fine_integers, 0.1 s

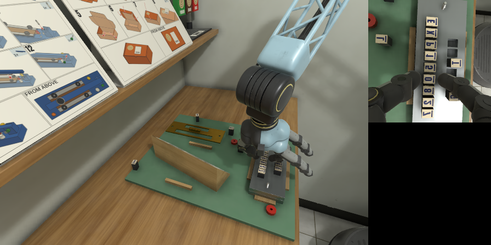R 678 107 77, -10 -36 -93, -100 3 9, 23, tips 0 -25 176, 30 113 165, 0 22 178, -30 113 166. Camera 696 589 511, 37 -74 -56, -91 -40 -8
67847,10740,7713,19706,-19866,2721,2349,0,-2474,17577,3034,11311,16539,0,2205,17762,-3035,11302,16563

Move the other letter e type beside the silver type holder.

68790,11129,10745,19069,-20700,3074,2415,0,-2495,17572,3034,12266,15877,0,2217,17772,-3034,12272,15859
